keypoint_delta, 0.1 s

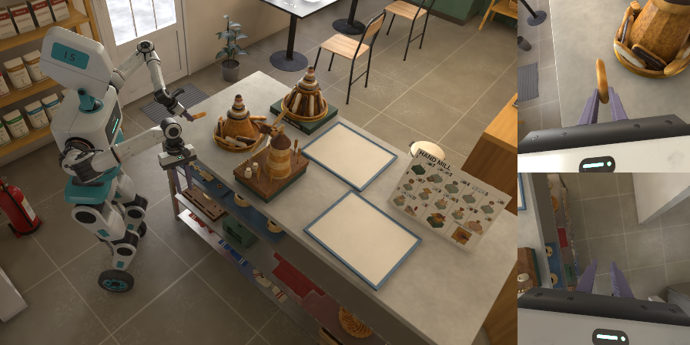R -225 1155 983, 13 97 -22, -87 0 -50, 32. L -303 1382 1683, 43 82 37, 63 2 -78, 22. Base. Camera 1469, 4 73 68, 100 -5 0

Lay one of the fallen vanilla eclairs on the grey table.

R500500500501500500501500500 L502516495490490537484492518 B500500500
